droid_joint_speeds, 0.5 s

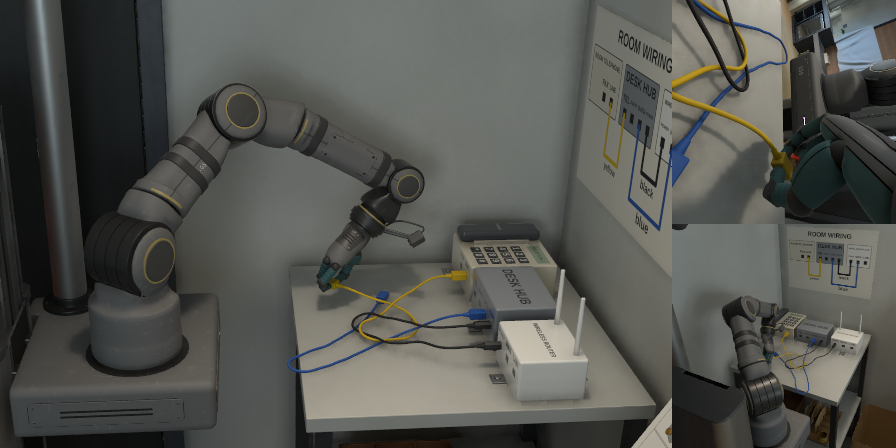R joints -54 49 -38 82 -152 -102 -42, 362 196 29, -27 28 -92, -73 -69 0, 5, tips 15 27 90, 16 50 92, 5 37 53. Torso joints 517. Base. Camera 220 -1265 767, 9 92 -39, 100 -9 2

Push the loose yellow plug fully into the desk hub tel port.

[0.21, -0.07, -0.10, 0.08, 0.50, 0.01, 0.60, 1.00, 0.000, 0.000, 0.000, 0.000, 0.000, 0.000, 0.000, 0.000, 0.000, 0.000, 0.000, 0.000, 0.000]
